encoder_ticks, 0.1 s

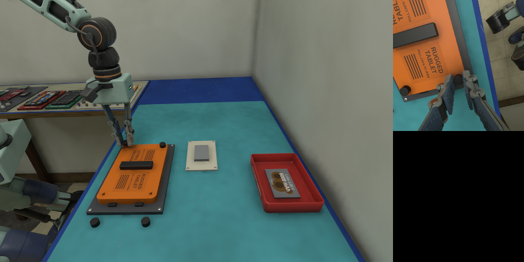R joints 16 16 -6 113 2 51 -90, 426 -158 59, 0 0 -100, -92 40 -1, 17. Torso joints 221. Base. Camera 429 -744 400, 30 80 -52, 93 -38 -4
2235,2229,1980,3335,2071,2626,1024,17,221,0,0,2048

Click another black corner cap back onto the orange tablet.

2238,2239,1981,3340,2073,2610,1021,6,221,0,0,2048
